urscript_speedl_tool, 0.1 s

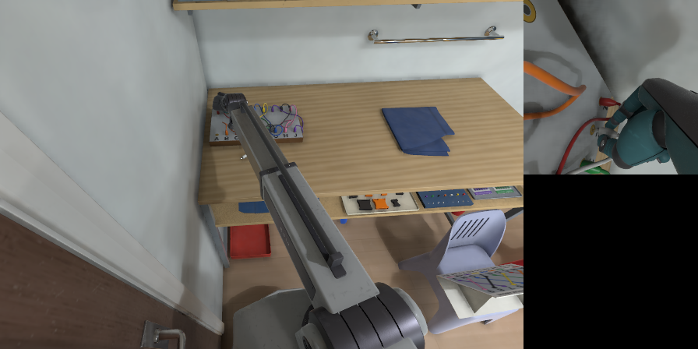R -154 720 907, 26 72 65, -93 1 36, 0, tips 16 42 121, 15 65 122, 7 33 75, -8 29 68, -17 31 61. Base. Head -5 53. Camera 1606, 0 80 60, 100 0 0

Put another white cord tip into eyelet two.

speedl(in_tool([0.002, -0.001, 0.002, 0.00, 0.00, 0.00]), a=5)
rq_move(255)
set_thumb([0.000, 0.000, 0.000])
set_index([0.000, 0.000, 0.000])
set_middle([0.000, 0.000, 0.000])
set_ring([0.000, 0.000, 0.000])
set_little([0.000, 0.000, 0.000])
set_base([0.000, 0.000, 0.00])
set_head([0.00, 0.00])
